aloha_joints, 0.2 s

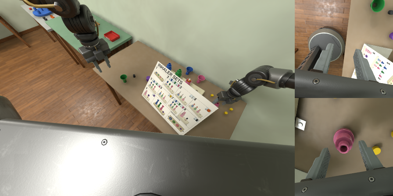R joints 87 59 -121 95 -57 -4 -55, 457 -472 909, 0 0 -100, 0 -100 0, 56. L joints 122 36 -117 118 -72 19 34, 470 261 1171, 0 0 -100, 71 -71 0, 40. Torso joints 863. Camera 114 6 1540, 47 4 -88, 9 -100 0
[2.137, 0.635, -2.039, 2.060, -1.258, 0.339, 0.588, 0.36, 1.524, 1.027, -2.106, 1.652, -0.998, -0.069, -0.955, 0.51, 0.863]

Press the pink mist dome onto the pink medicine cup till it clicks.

[2.137, 0.635, -2.039, 2.060, -1.258, 0.339, 0.589, 0.36, 1.437, 0.993, -2.107, 1.586, -0.920, -0.083, -0.981, 0.51, 0.863]
